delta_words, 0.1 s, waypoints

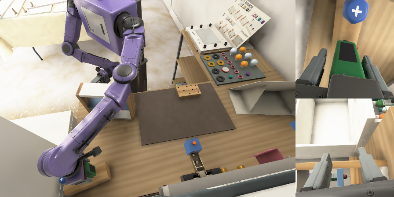R -358 686 552, -57 4 -82, -11 99 12, 50. L -257 630 75, 1 100 0, -34 1 94, 66. Base. Camera 799, -1 83 56, 100 2 0

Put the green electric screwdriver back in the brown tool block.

R right 0 tipaway 0 L right 0 tipleft 1
